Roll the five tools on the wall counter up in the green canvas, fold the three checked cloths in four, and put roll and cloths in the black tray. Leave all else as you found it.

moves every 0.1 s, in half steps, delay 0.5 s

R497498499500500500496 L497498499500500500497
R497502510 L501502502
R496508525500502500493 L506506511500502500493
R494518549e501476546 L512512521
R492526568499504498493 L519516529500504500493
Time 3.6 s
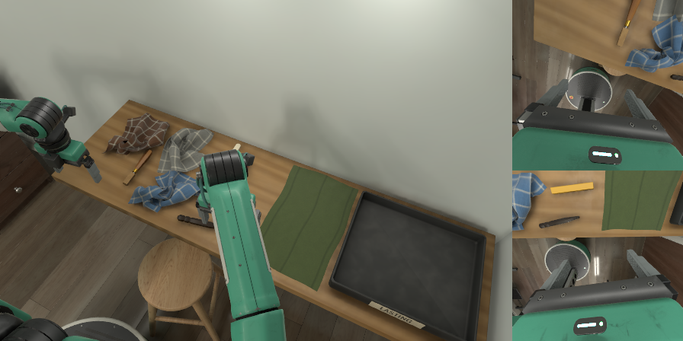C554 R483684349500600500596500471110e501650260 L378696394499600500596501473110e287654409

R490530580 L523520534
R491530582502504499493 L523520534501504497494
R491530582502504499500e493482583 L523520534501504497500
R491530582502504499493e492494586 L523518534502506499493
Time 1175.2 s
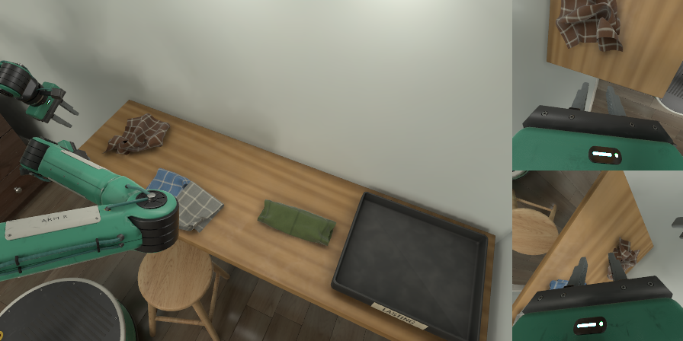C554 R374710413505587549453458578041e448651335 L351705457526594523467531411035e246648462

R494510532491480486500 L530504532491466503500
R494514532489480487503 L534506530491466503500
R495514535489480487500 L538506529488468502500
R494514538491478486500 L540508528488468502500
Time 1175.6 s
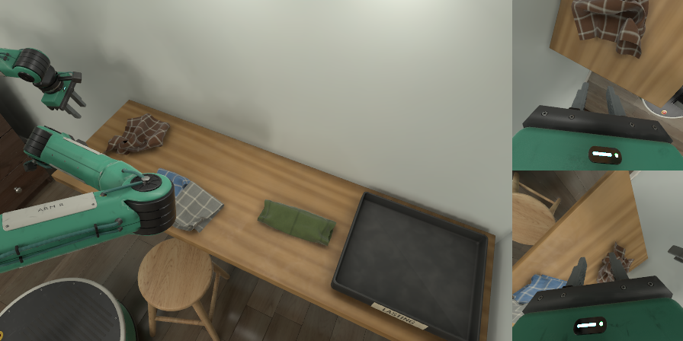C554 R373711420505590544436469571044e445645345 L356705467515597518490519402038e256648463

R494516538491478486500 L545510526488466502500
R494516538491480486503 L550510521490466501503
R495516535492482488500 L548510515492470503500
R495514529494484489500 L543510513492476503500
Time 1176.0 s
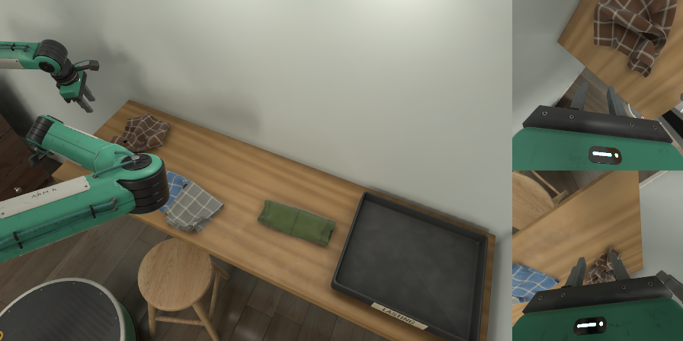C554 R372714427508592538424481562047e440642354 L363707475509599513514511402038e266649462

R495510523495488491500 L535506509494482500500
R497506516495492493500 L523504505496486499500
R498502507 L511502500
hold
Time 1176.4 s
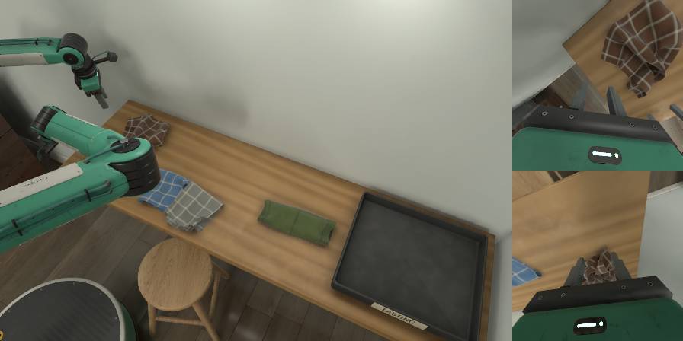C554 R371718435512593534415492552050e435641360 L371709480505600506535504406041e276651460

hold
hold
hold
hold
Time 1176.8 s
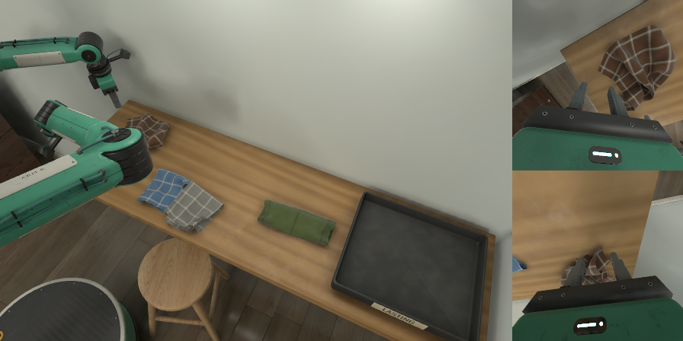C554 R370720440515594531410500544050e430641366 L379711482503600501548500412041e286651457

R501500497
hold
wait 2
R501498502500506500500
R502500506500514500500
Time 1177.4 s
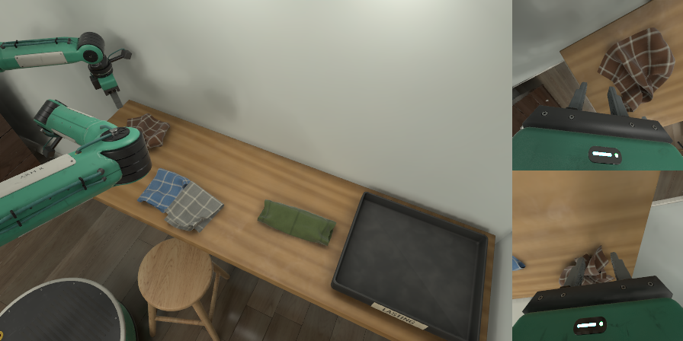C554 R370720440515594531410500544050e430641366 L379711482503600502549500413041e287651457

R501504510500524500500
R504508511500532500500e479510518
R505510513499534503500 Le506492500
R503514509499534503500
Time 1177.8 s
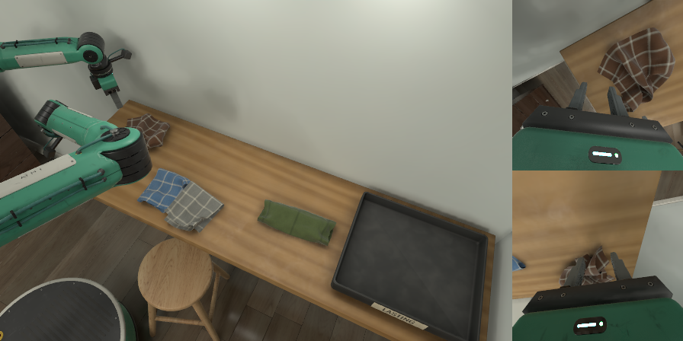C554 R370721441515594530411500545050e430641366 L379711482503600502549500413041e287651457

R502518506498530501500
R501522504498526501500
R503522503500522500500
R503522501500518500500
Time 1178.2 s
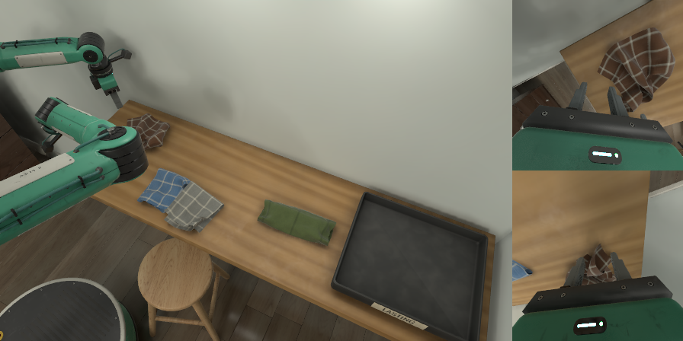C554 R371722443520594527420500560050e427643368 L379711482503600502549500413041e287651457

R500518500501512502500
R500512500501508502500
R501506497
hold
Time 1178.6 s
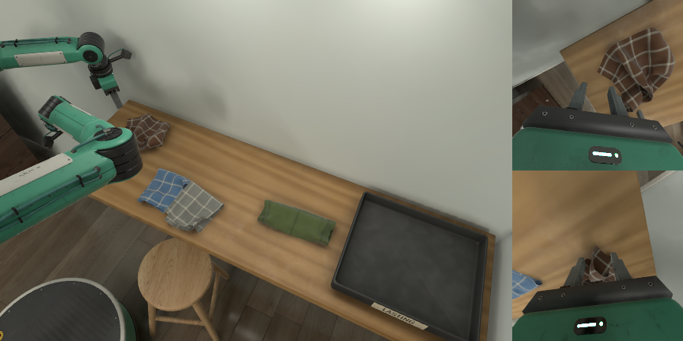C554 R372726445524595521434500576050e423646371 L379711482503600502549500413041e287650457

hold
hold
R501498496500500500489
R502498495500500500480
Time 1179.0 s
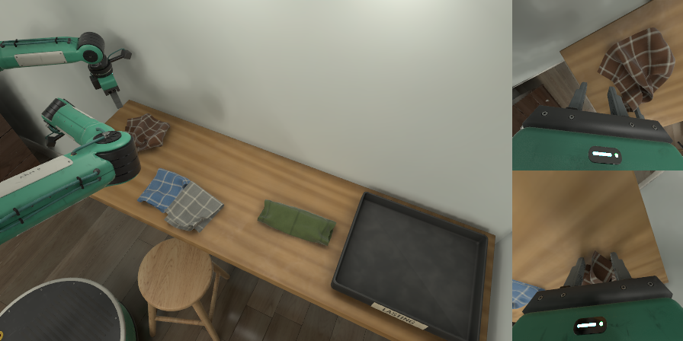C554 R372730445525595519441500581050e421650372 L379711482503600502549500413041e287650457

R502498495
R502498493500500500490
R502498493
R502498493500500500490
R502498495500500500490
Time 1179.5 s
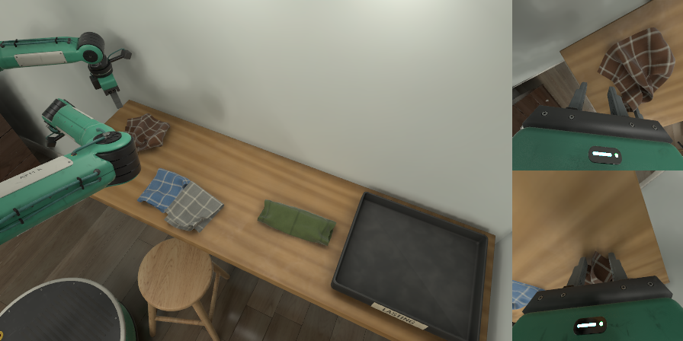C554 R372730445525595518441500581032e421650371 L379711482503600502549500413041e287650457

R502498495500500500495
R501498496500500500495
hold
hold
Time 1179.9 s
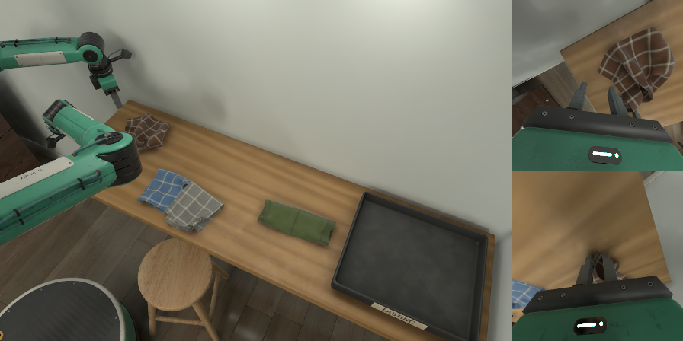C554 R373730444525595518441500581011e422650371 L379711482503600502549500413041e287650457

hold
hold
R499498496500498500500 L501498497500492500500
R496496495 L503502497500486500500
R495494493501496497500 L505506496501478502500
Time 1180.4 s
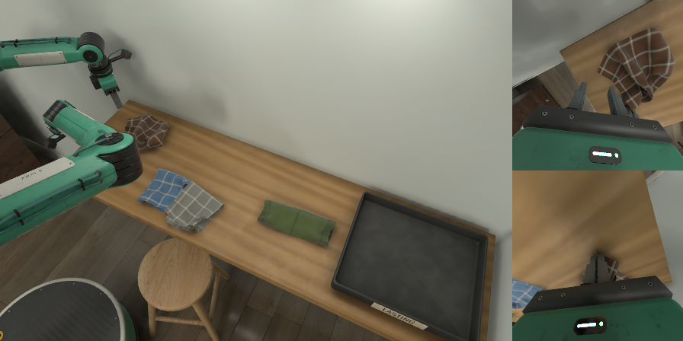C554 R373730444525595518441500581002e422650370 L379711482503600502549500413041e287650457

R495494491501494497500 L508508497499472503500
R494492489501494497500 L509508497498470501500
R494492489502494499500 L509508495500470500500
R492492490504494499500 L509510495500470500500
R492492490503494497500 L508512493500470500500
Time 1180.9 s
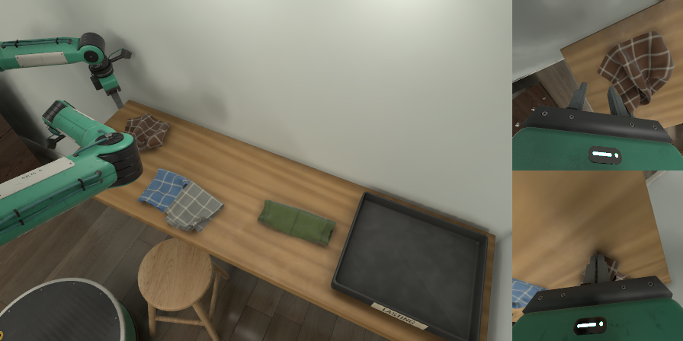C554 R373730443525595519440500580002e423649370 L380712482503600502554500416041e287651457

R492490488501492497500 L508514493498470501500
R492490488501492497500 L509514495498470501500
R492490488503490497500 L511514494500468500500
R491492486503490497500 L510514492500470500500
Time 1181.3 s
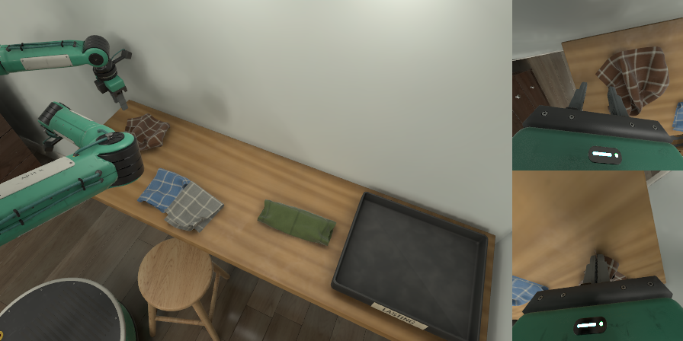C554 R372729441525594521437500577002e423649370 L382714482502600502571500430041e290652455

R490490484503490497500 L510516492498470501500
R490490484505490496500 L510516492498470501500
R490492484503490497500 L510516492500472500500
R491494486503492497500 L508514493500476500500e519502489
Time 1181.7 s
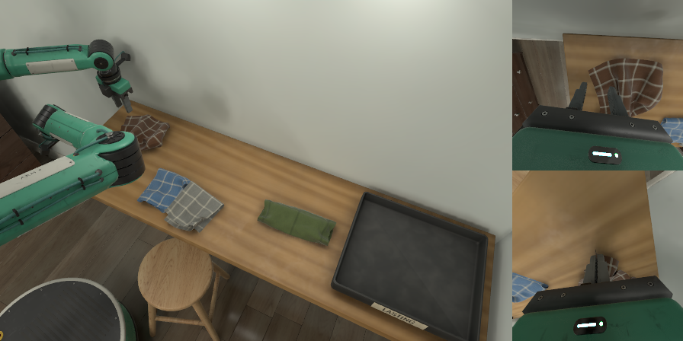C554 R370727439526594524432500574002e424648370 L384717481501600501585500447041e294654453

R492494490503494497500 L504510494500482500500
R493494492 L505506496500488500500
R498496494500498500500 L501502497500494500500
hold
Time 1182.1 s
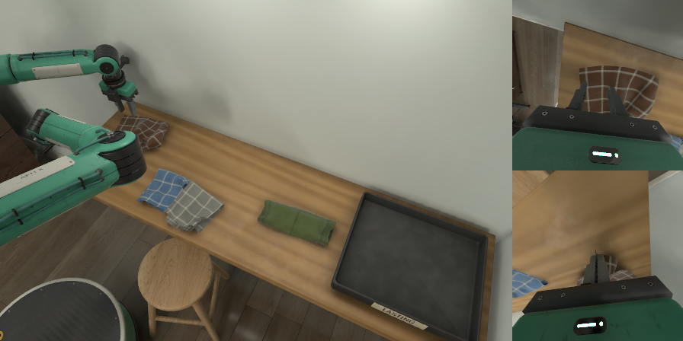C554 R368726436526592529426500568002e426646369 L387722480500600500595500470041e298657451

hold
L499498496
L497498497
L490506497500504500500
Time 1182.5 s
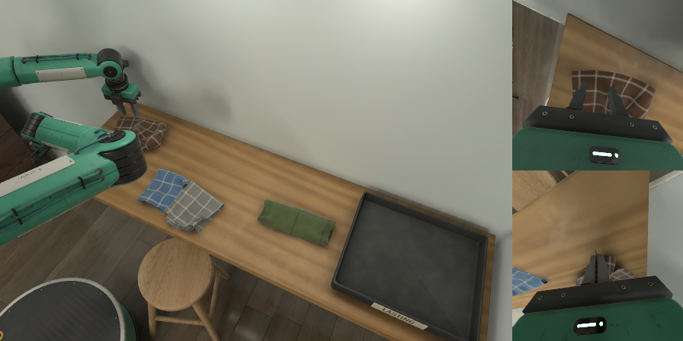C554 R367725435527591531425500566002e426646369 L388724479500600500598500479041e299657450

L482512498500510500500
L476516498500512500500
L475516496500514500500
L475516496500514500500
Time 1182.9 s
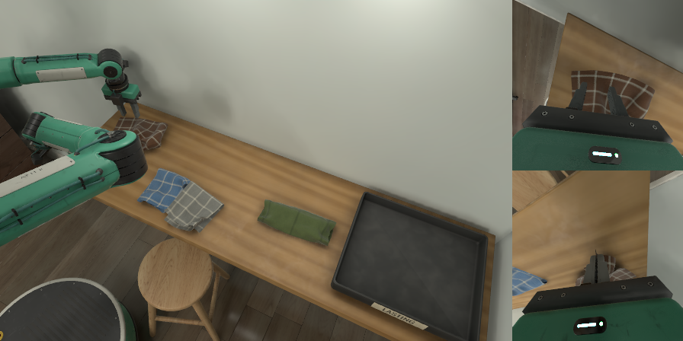C554 R367725435526591531424500565002e426646368 L388724479500600500598500479041e299657450

L480514497500512500500
L487508498
L495502498500502500500
hold
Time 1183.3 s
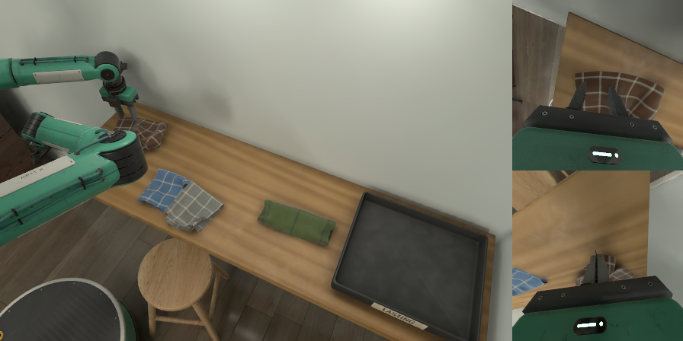C554 R367725435526591531424500565002e426646368 L384727479500600500596500473041e296659451

hold
L499502496
L499506498
L499508498
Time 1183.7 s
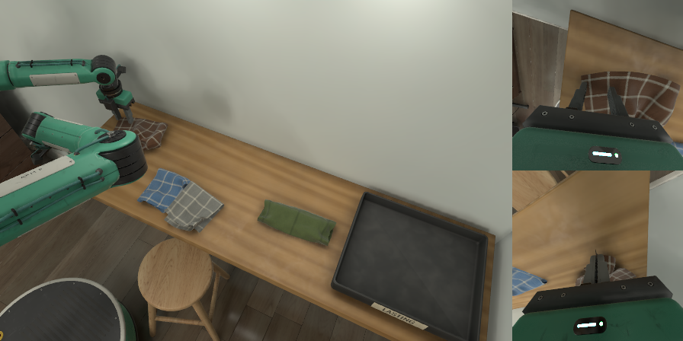C554 R367725435526591531424500565002e426646368 L381729479500600500594500466041e292661452

L499508498
L499508496
L497506499
L497502499
hold
